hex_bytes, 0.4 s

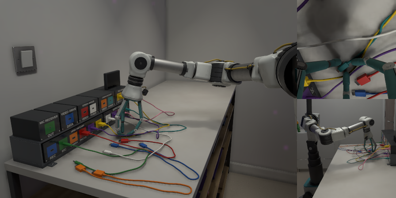R -105 376 909, -24 97 -4, 39 6 -92, 26, tips 0 -20 199, 16 10 199, -18 10 199. Base. Camera 393, 0 25 97, 100 1 0

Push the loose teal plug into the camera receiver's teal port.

7AC8207C3816808870D7680080080080C8017FF800800800800800800
